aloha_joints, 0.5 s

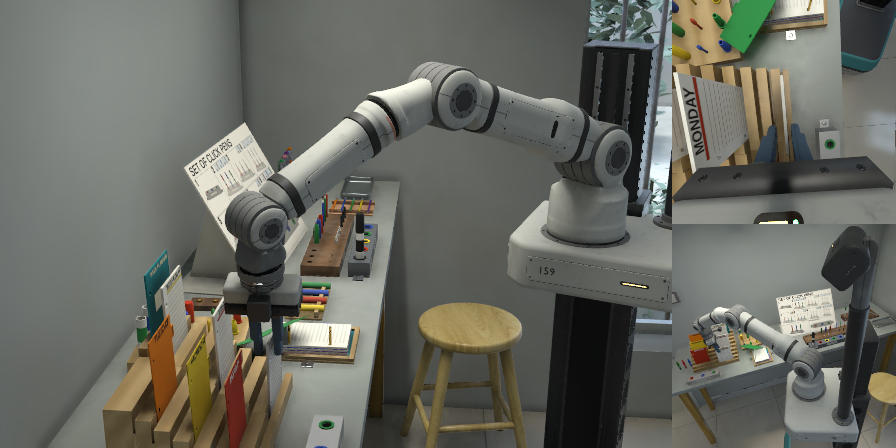R joints 28 63 55 -9 71 135, 649 -354 912, -20 -6 -98, -34 94 1, 20. Torso joints 554. Base. Camera 1723 303 1531, -85 -43 -32, -45 89 0
[0.493, 1.106, 0.952, -0.162, 1.239, 2.364, 0.18, 0.554, 0.000, 0.000, 0.000]

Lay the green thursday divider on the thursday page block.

[0.491, 1.095, 0.941, -0.159, 1.260, 2.361, 0.18, 0.554, 0.000, 0.000, 0.000]
